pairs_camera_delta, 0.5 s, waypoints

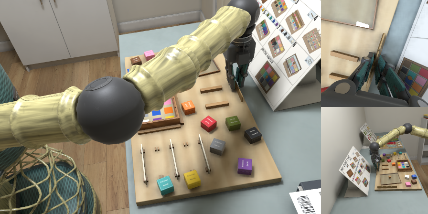R 237 -88 959, 9 70 71, 99 -15 2, 16. Camera 691, -10 -70 -71

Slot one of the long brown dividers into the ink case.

position x=+0 y=+0 z=-1 grip=-16
